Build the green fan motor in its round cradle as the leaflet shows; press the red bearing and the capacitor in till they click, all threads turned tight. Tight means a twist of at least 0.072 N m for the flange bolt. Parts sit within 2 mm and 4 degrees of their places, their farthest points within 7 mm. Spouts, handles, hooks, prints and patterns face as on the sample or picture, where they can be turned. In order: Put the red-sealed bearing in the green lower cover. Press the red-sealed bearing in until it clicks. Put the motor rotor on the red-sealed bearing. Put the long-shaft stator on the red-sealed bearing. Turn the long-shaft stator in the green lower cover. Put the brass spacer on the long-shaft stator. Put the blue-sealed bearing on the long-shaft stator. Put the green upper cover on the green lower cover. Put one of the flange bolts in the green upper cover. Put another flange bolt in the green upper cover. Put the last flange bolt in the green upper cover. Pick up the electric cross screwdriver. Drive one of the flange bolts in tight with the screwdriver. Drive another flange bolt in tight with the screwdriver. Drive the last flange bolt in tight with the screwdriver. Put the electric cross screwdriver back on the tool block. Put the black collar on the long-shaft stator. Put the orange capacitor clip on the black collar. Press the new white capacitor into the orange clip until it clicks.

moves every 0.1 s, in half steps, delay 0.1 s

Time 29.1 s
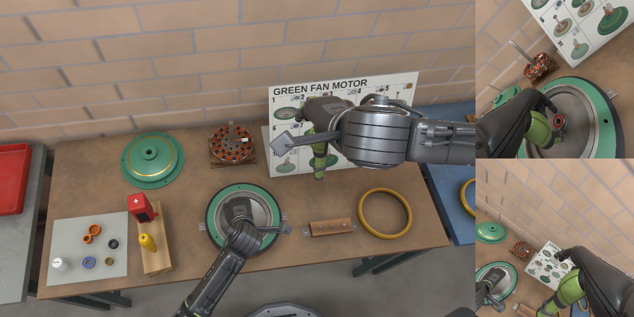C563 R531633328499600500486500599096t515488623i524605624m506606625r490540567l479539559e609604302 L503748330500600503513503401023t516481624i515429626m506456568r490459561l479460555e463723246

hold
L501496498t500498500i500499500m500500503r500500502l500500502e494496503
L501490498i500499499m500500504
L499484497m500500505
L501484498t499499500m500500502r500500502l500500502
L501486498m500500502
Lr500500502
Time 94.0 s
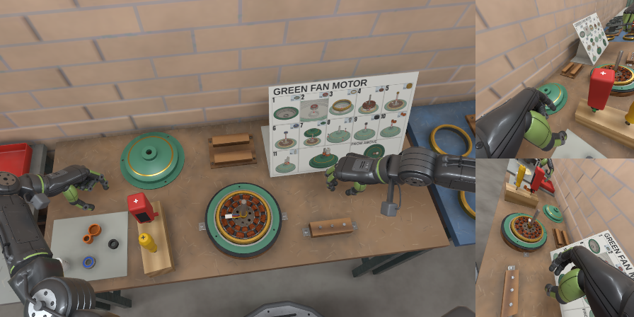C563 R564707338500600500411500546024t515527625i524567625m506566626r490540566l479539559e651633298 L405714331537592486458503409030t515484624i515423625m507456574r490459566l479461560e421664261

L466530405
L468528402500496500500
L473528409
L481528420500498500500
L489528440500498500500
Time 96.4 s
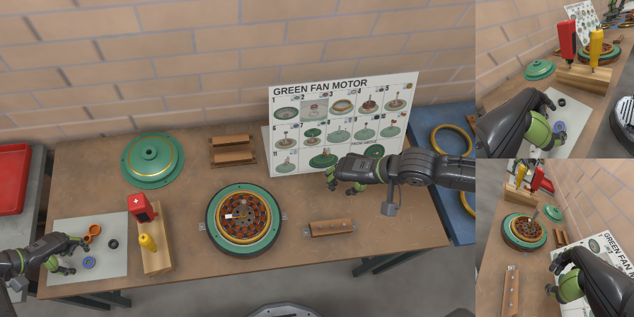C563 R564707338500600500411500546024t515527625i524567625m506566626r490540566l479539559e651634298 L392736297537592487462502408030t515484624i515423625m507456574r490459566l479461560e415669237

L501534503500500500500
L502524501
L503518499
L503514499
L503510499500500500500
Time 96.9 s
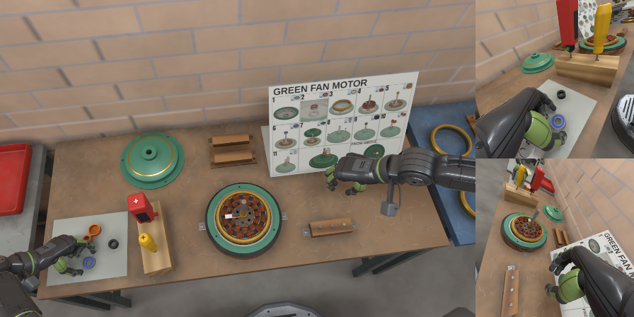C563 R564707338500600500411500546024t515527625i524567625m506566626r490540566l479539559e651634298 L392747298537592487462502407030t515484624i515423625m507456574r490459566l479461560e418677245

L503504499
hold
Lt499500500
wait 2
L504500497
L504502497
hold
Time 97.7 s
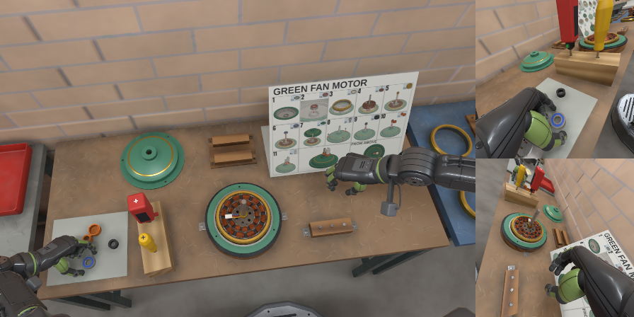C563 R564707338500600500411500546024t515527625i524567625m506566626r490540566l479539559e651634298 L392749298537592486462502407029t516484624i515423625m507456574r490459566l479461560e420678248

hold
L503500499t499496500i500504500
L503498499
Lt499496500i500504500
Lt499495500i500504500
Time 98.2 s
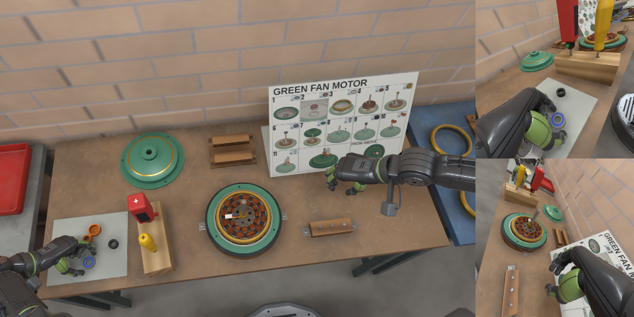C563 R564707338500600500411500546024t515527625i524567625m506566626r490540566l479539559e651634298 L391749298537592486462501408027t516483624i515426625m507456574r490459566l479461560e420679248

Li500504500
Lt499495500i500504500
Lt499495500i500504500
Lt499495500i500504500
Lt499494500i500504500
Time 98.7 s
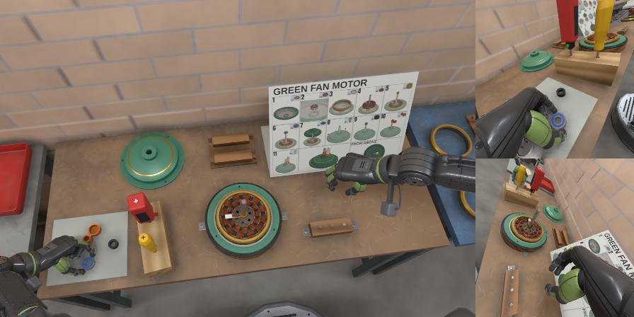C563 R564707338500600500411500546024t515527625i524567625m506566626r490540566l479539559e651634298 L391749298537592486462501407022t516480625i515431625m507456574r490459566l479461560e420679248

Lt499493500i500499500
Lt499495499i500503499
Lt500490498i501508498m500500498r500500498l500500498
L504496500i501510498m500500497r500500497l501500497
L504484500t499489498
L504468497t500491498i501507498m500500497r500500497l501500497
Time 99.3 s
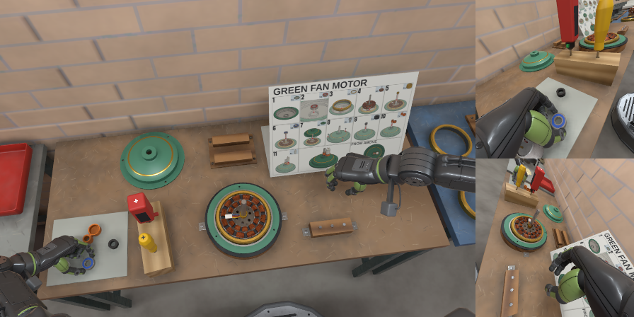C563 R564707338500600500411500546024t515527625i524567625m506566626r490540566l479539559e651634298 L392749298537592486462501408019t516478625i515433625m507456572r490459564l479461558e420678248

L505448496t500494499i501505499m500500497r500500497e478458457
L508432497502498501500t501495499m500500497l500500498
L521412495m500500497r500499498l500499499
L534400495500496500500m500500499r500499499
L547398496500496500500
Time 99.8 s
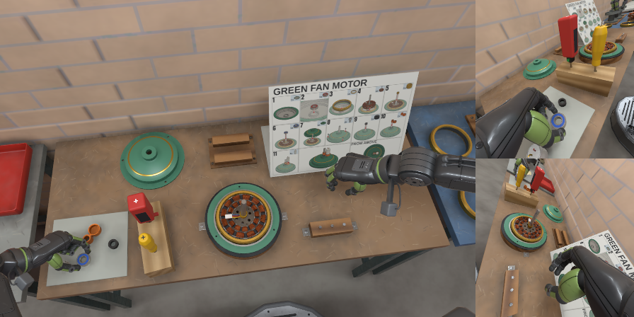C563 R564707338500600500411500546024t515527625i524567625m506566626r490540566l479539559e651634298 L394734298537592487463502407019t515478625i515432625m507456568r490459560l479461555e414667234

L560402498500496500500
L570406500500496500500t501493499i501507499l500499499
L576414501500496500500t501492499m500500499r499499499
L582420502t501491498i501508498m500500498r499499498l500499498
L587424507500498500500t501490498i501509498m500500497
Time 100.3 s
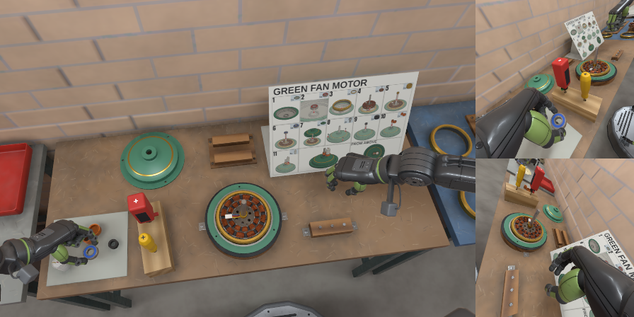C563 R564707338500600500411500546024t515527625i524567625m506566626r490540566l479539559e651634298 L410709299537592488467501406019t516478625i516432626m507456567r490458559l479459554e412651217

L589430511500496500500m500500497r500499498l500499498
L592436514502496501500r500499498
L594440518502496501500m500499498
L596444523500496500500
L596450528500496500500
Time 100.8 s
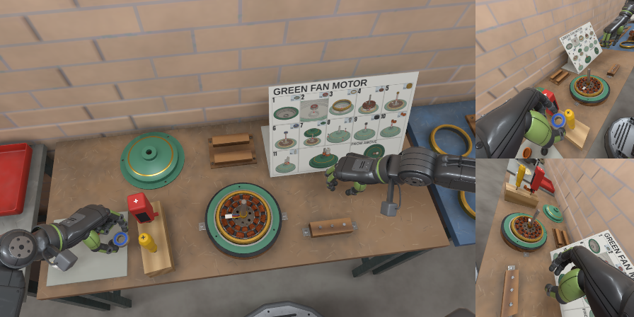C563 R564707338500600500411500546024t515527625i524567625m506566626r490540566l479539559e651634298 L434691302537592490469502405019t516477624i515432625m507456564r490457557l478458552e413646211

L598456533500494500500
L598464538
L599470543501496498500
L599478547503494499500e500538586
L599488552503494499500e510536598
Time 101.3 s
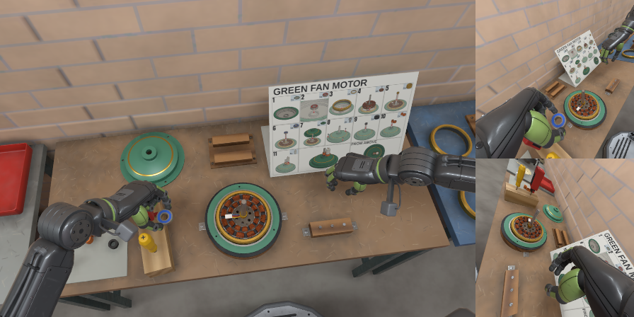C563 R564707338500600500411500546024t515527625i524567625m506566626r490540566l479539559e651634298 L460681313538592490472501404019t516477624i515432625m507455563r490457556l478458552e412654225

L596500555500494500500t501492499
L589518558t501495499i500506499m500501501r500500501
L581540556501496498500i500505499m500501503r500501502l501501501
L568560551503496499500t501495499m500501504r500501503l501501502
L547572536503496499500t501494499i501506499
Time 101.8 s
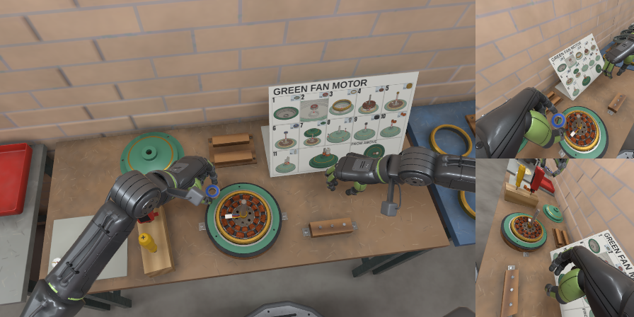C563 R564707338500600500411500546024t515527625i524567625m506566626r490540566l479539559e651634298 L485685328539592492476501403019t516478625i515432626m507456564r490457557l478458552e417664251

L529576522500496500500t501493499i501507498r500500501
L511564508500496500500t500492499i501508498m499500500r500500499
L504546502t500491499i501509498m500500498l500500499
L499530497t500492499i501507499m500499498r500499498
L501518498t500495499i500504499m500500499r500500499
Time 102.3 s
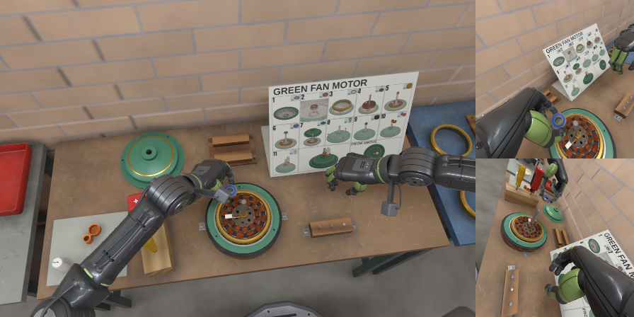C563 R564707338500600500411500546024t515527625i524567625m506566626r490540566l479539559e651634298 L492703334539592493479501402019t516478625i515433625m506456566r490458559l479459553e421672256

Lm500500501r500500501l500500501
L501500498i501505499m500500502
Lm500500502r500500502
hold
hold
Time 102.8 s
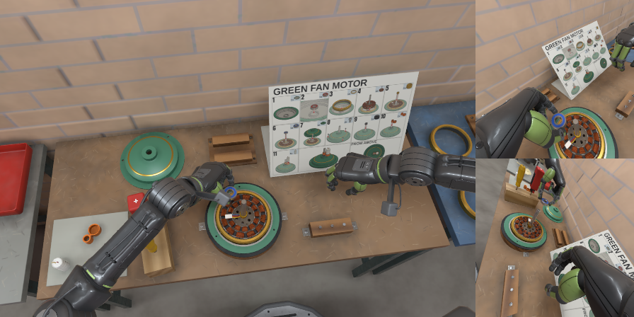C563 R565707338500600500411500546024t515527625i524567625m506566626r490540566l479539559e651634298 L492705334539592493479502402019t516478625i515432625m507456567r490458559l478459554e421673256

Lm500500501l501501501
L499498497
L499500497
hold
L499498497
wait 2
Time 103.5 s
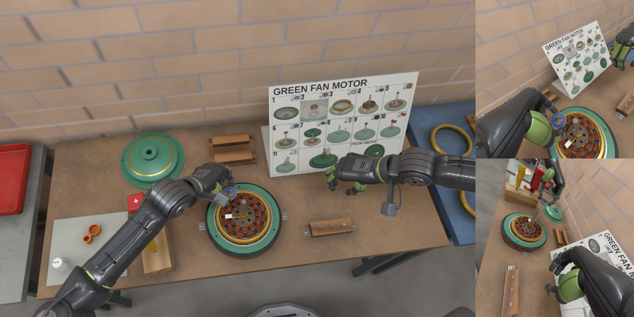C563 R564707338500600500411500546024t515527625i524567625m506566626r490540566l479539559e651634298 L492705334539592493479502402019t516478625i515432625m507456568r490458560l479460555e421673255

L515500492
L529504488501500498500
L537508485502500496500
L538508484
L529510488501500498500
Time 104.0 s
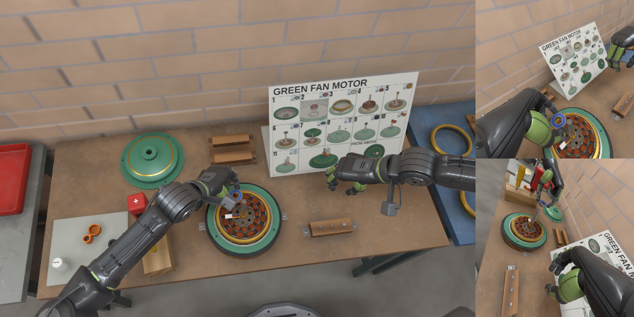C563 R564707338500600500411500546024t515527625i524567625m506566626r490540566l479539559e651634298 L497707332540592494479502402019t516478625i515432625m507456568r490458560l479460555e422675256

L515512492
L506514497
L503514499
L501512498
L499510497e497498496
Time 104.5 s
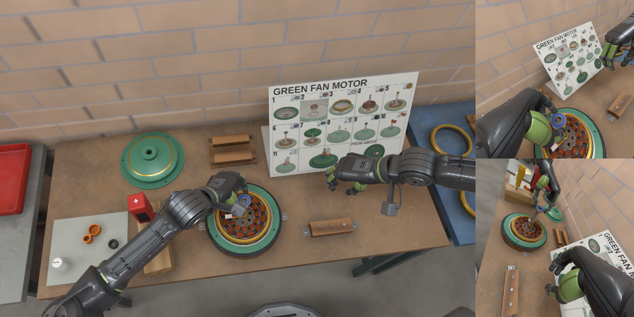C563 R564707338500600500411500546024t515527625i524567625m506566626r490540566l479539559e651634298 L501711331540591494479503402019t516478625i515432625m507456568r490458560l479460555e423678257

L501506498
hold
hold
hold
L501514498t500491499i501509498
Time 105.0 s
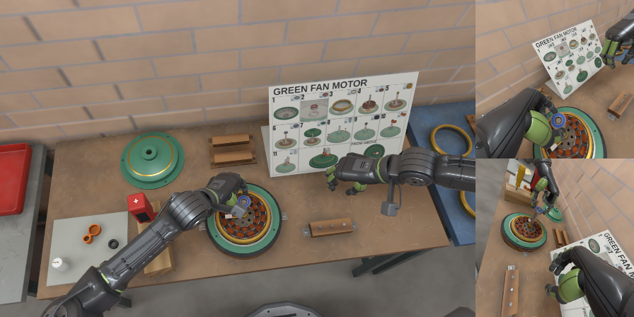C563 R564707338500600500411500546024t515527625i524567625m506566626r490540566l479539559e651634298 L501712331540591494479503402019t516478625i515432625m507456568r490458560l479460555e423677256

L501530498t500486497i501514496m500500498r500500499l500499499
L501542498t501484497i502515496m500500497r500499497l500499498
L501546498t501481496i502517495
L501548498t500484496i502514496m500500497l500499498
L501544498t501482495i503517495m500499498r499500498
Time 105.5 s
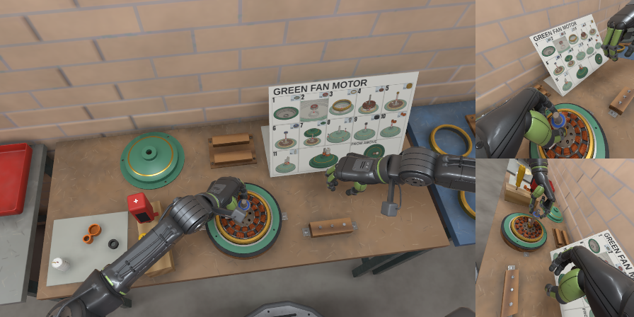C563 R565707338500600500411500546024t515527625i524567625m506566626r490540566l479539559e651634298 L501720331540591494479503402018t516478625i515433625m507456565r490457558l478459553e424681255

L503534499t501479494i503520494l500499499
L501524498t502476493i504522492
L501516498t502473492i504525491
L503512499t501476493i504523492r500499499l500500499
L503506499t501478495i503520494m500500499
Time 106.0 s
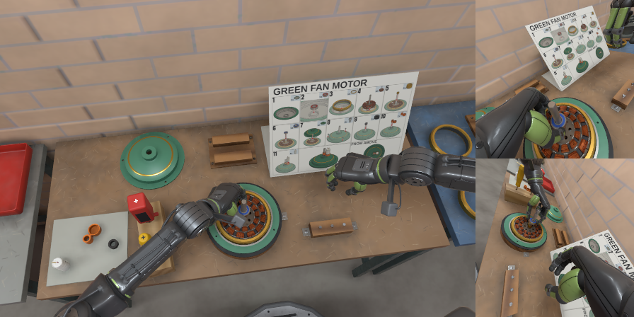C563 R564707338500600500411500546024t515527625i524567625m506566626r490540566l479539559e651634298 L501729331540591494479503402018t516477624i515434625m507455563r489457556l478458551e425684254

Lt501482496i503516496
Lt501479494i503519494
Lt502476493i504522492
Lt501480495i502518494
L501498498t501493499i501506499
Lt500501500i500499500
Lt500503500i500497500
Lt500504500i500496500
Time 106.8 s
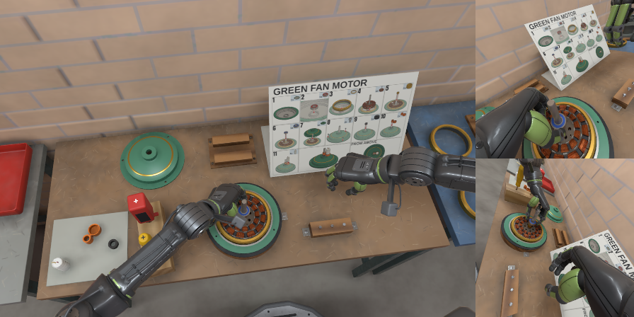C563 R564707338500600500411500546024t515527625i524567625m506566626r490540566l479539559e651634298 L501730331540591494479503402021t516479625i515432625m507455562r490457556l478458550e425684254

hold
Li500497500m500500501
Lt500499500i500498500m500501505r500501502l500501501
Lm500501506r500502506l500501504
Lt500498500i500499500m500500506r500502504l501502507
L501496498m499500506r500502507
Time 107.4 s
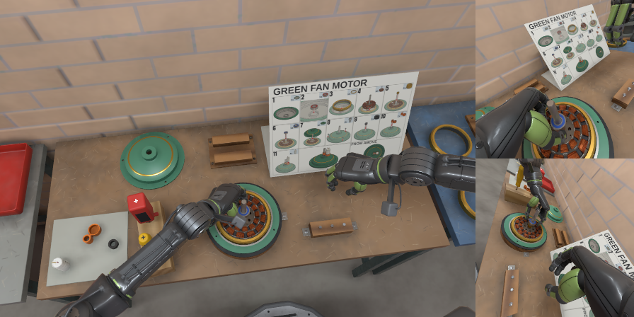C563 R565707338500600500411500546024t515527625i524567625m506566626r490540566l479539559e651634298 L501730331540591494479503402025t516481625i515428625m507456566r490458558l477459552e425684254

L502490496t499499500m499500505l501500502
L503482495m500501504r500501504l501500502
L500482496m500500502r500500502
L500486496
L501490498m500500501l500501501
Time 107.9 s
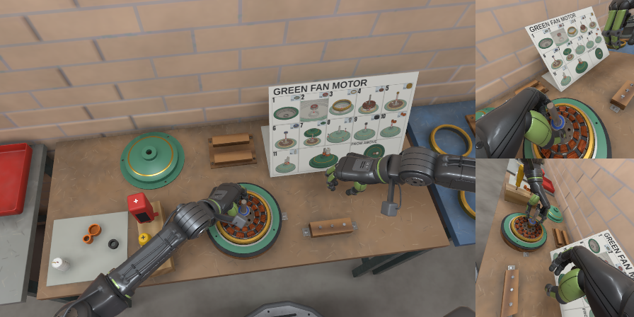C563 R565707338500600500411500546024t515527625i524567625m506566626r490540566l479539559e651634298 L501727330540591494479503402024t515480625i515427625m506457573r490460565l479460558e424684254

hold
L501498498
hold
Lt500493500i500506500r500500501l501500501
Lt500495499i500504499
Lt502479495i503519495m500500498r500500498l501499499
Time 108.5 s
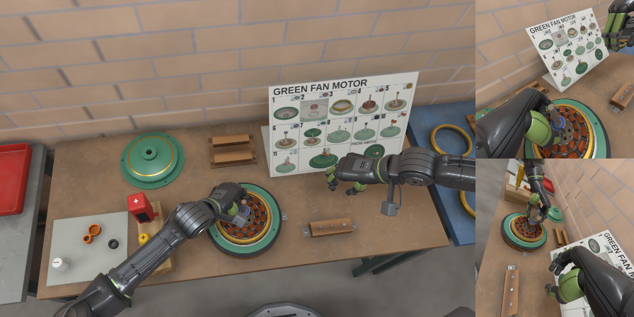C563 R565707338500600500411500546024t515527625i524567625m506566626r490540566l479539559e651634298 L502726330540591494479503402019t515477625i515429625m506457574r490460566l479461559e424683254

Lt500495500i500504500m500499500r500499500l500499500
Lt500499501m500500501r501500500l500500501
Lt499504501r500500501l500501501
Lt502480493i503519493m500500498r500500498l500500499
Lt505462482i507536482m500500497r500500497l501500497
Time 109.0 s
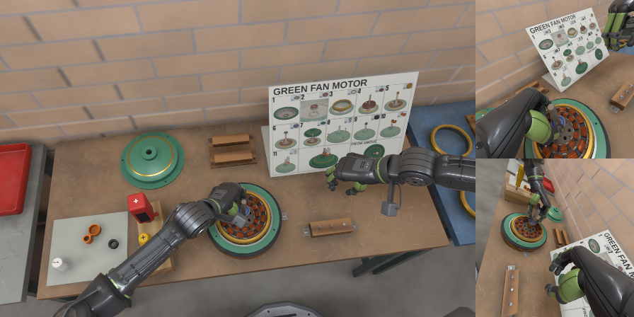C563 R565707338500600500411500546024t515527625i524567625m506566626r490540566l479539559e651634298 L501727330540591494479503402009t515470624i516435625m506457574r490460566l479461560e424683254

Lt500497500i500502500m500499500r499500500l501500500
Lt502484494i502513495m500500499r500500499l500500499
Lt504471486i505526487m500500497r500500497l500500498
Lt503475489i504523489r500500497
Lt502479492i503519492m500500497r500500497l501499497
Lt502483494i502515494m500500497r500500497
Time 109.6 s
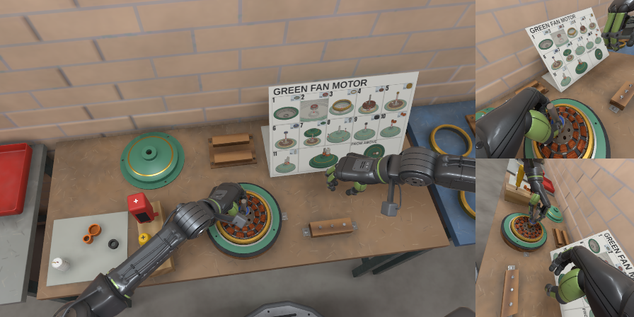C563 R565707338500600500411500546024t515527625i524567625m506566626r490540566l479539559e651634298 L502727330540591494479503402000t515464623i516442623m507456570r490460562l479461556e424683254

Lt501488496i501511496m500500497l501499498
L501504498t501492498i500507498m500500497r500499497l500500498
L501512498t501494499i501504499m500500497l500500498
L499518497t501496499i500502500m500500497r500499498l500500498
L499522497t500498499i500501500m500499498r500499499l500499499
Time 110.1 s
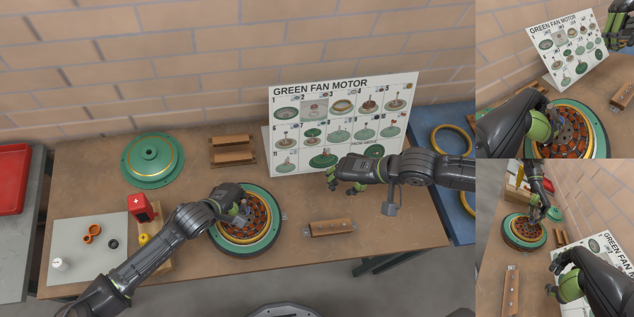C563 R565707338500600500411500546024t515527625i524567625m506566626r490540566l479539559e651634298 L502727330540591494479503402002t516465623i516441624m507456566r490459558l479460553e424684254

L498526499t498499500i499500500m500499500
L501530498m500500502r500499501l500500501
L499536497t498494499i500503499
L499544497t498489497i501508498m500500501
L499548497i501509497m500499499r499499499l500499499
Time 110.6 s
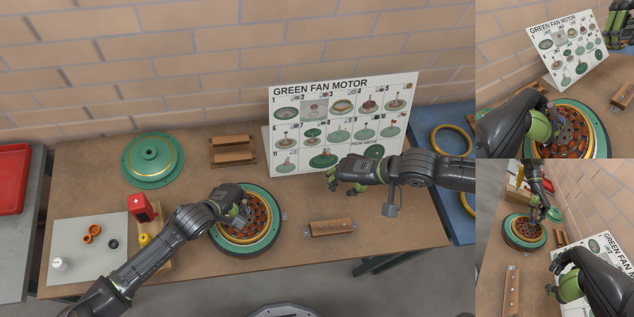C563 R565707338500600500411500546024t515527625i524567625m506566626r490540566l479539559e651634298 L502728330541591495478504402003t518466623i516441624m507456565r490458558l478459553e425684254

L501540498t497488496m500499498r499499498
Lt496489497i501507498l500499498
L498536495t496490497
L498536495
hold
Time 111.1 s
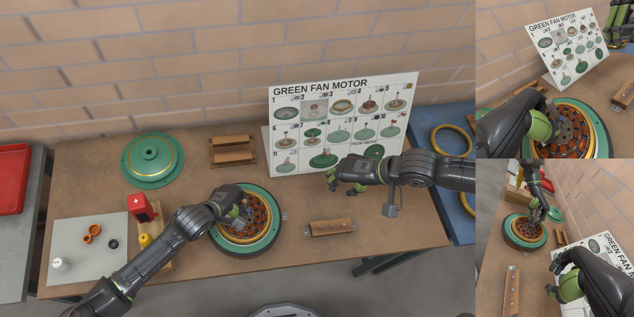C563 R565707338500600500411500546024t515527625i524567625m506566626r490540566l479539559e651634298 L502730331541591496479505402002t521465623i516443623m507455564r490457557l478458551e425685254

hold
L498538495
L498540495
hold
Lt495489497i501508498m500500499r500500499
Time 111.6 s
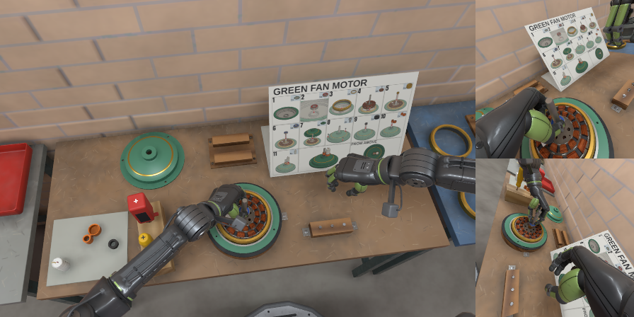C563 R565707338500600500411500546024t515527625i524567625m506566626r490540566l479539559e651634298 L502730331541591496479505402001t521465623i516443623m507455564r490457556l478458551e425685254

hold
hold
L498542495
L499544493t495490498i501506498
Lt495492498i501505498
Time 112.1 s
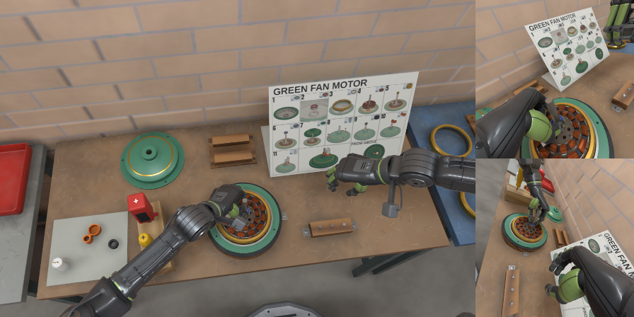C563 R565707338500600500411500546024t515527625i524567625m506566626r490540566l479539559e651634298 L502731331541591496479505402001t522465623i516443623m507455563r490457556l478458551e425686254

Li501504499
Lt493494499i500503500
Lt494492498i501506499
Lt494490497i501508498
L497540494t494491497i501506498
L497542494t493493498i500504499
Lt493494499i500503499
Lt493493498i500505499
Lt494491497i501507498
Lt494489497i501508498
Li501509497
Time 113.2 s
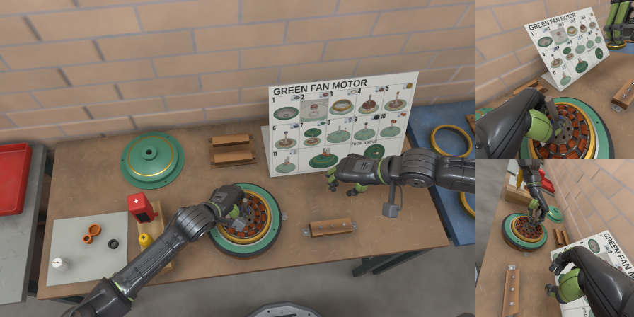C563 R565707338500600500411500546024t515527625i524567625m506566626r490540566l479539559e651634298 L502731331542591496479506402000t524464622i517443623m507455563r490457556l478458551e425686254

Rt500496500i500505501m500497497
Rt500484502i498518503m499484486
Rt500471501i495530501m499477466 L497540492494500503500
Rt500467498i495532497m500482457
Rt500475496i494521495
Rt500487497
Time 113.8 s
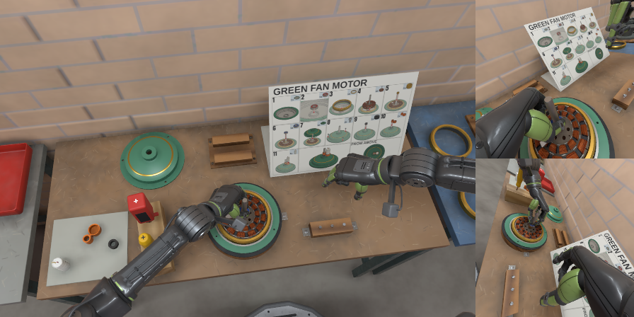C563 R565707338500600500411500546054t515501626i520596627m505543592r490540566l479539559e651634298 L502732331542591496479506402000t524463623i517444622m507455563r490457556l478458551e426686254

Ri497504498m501500495
Rm500501496
Rt500505501i499494500 L497536492t495492498i501506499
Rt500514501i499488500m500501498 L498518495t498497499i500502499
Rt500515500i500489500 L497500496t500501500i500499500
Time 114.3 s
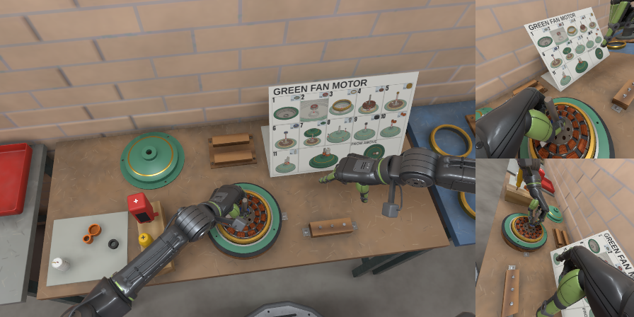C563 R565707338500600500411500546068t515489623i515601625m506543575r490540566l479539559e651634298 L502732331542591496479506402000t524463623i517444623m507455563r490457556l478458551e426686254

Rt500512496i500489491 L487488500t500503500i500497500
Rt500510490i501488482 L470480505499498502500t500505500i500495501e487476495
Rt501512484i501489484 L460478508500490500500t494521501i499478502m500501505r500502504l501502504e485476490
Rt501510486i501491490 L455480513500480500500t491528500i499475502m500501506r500501504l500501503e489486487
Rt501512491i501490498 L454486519501472503500t492523500m500500506r500502507l501502506e492494489
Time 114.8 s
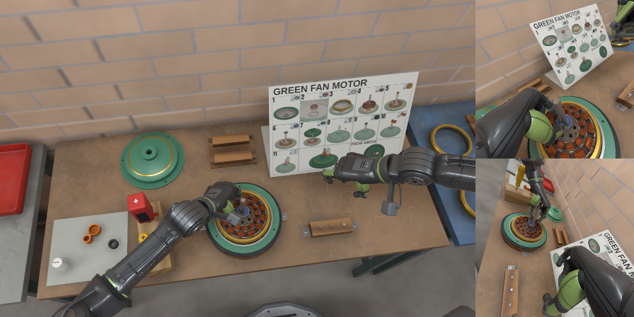C563 R565707338500600500411500546035t516511615i516579610m506544574r490540566l479539559e651634298 L497729332540591495482503402012t524472624i516436624m507455564r490458557l478459552e423682253

Rt501511497i502488500 L452488527501466503500t495509500i499491501m499500506l500500503e497496494
Rt501512499i501495500 L452490531501462503500m499500505r500500504l500500503
Ri501495500 L451492533501460503500m500501504r500500502l500500502
Rt500501498i501494497m500500499r500500499l500501499 L451492533500462504500r500500502
Rt500495500i500497500m500499500r500500501l500501500 L451492533500462504500m500500501
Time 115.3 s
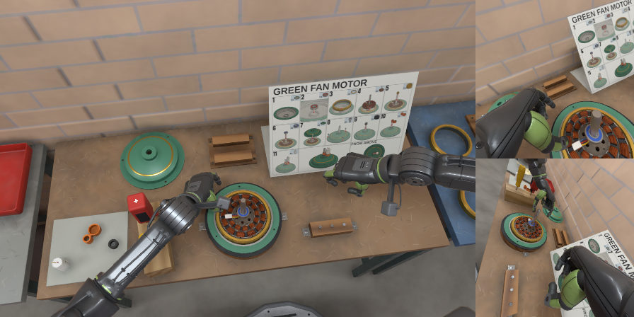C563 R564707338500600500411500547013t517528606i518567608m506544574r490540566l479539559e651633298 L483726340538592507513503401042t515492624i515415626m506456573r490459564l478460557e422682251

Rt500499500m500500501 L452492536501462503500i500499500r500500502l501500501
Rt500502501m500500501r500500501l500500501 L452494536501462503500r500500501
Rt500504500 L453494534500462504500
Rt500507498i501493497m500500498r500500498l500500499 L453494534498462504500
Rt500501500i500501500m500500499r500500499l501500500 L455492535498462504500
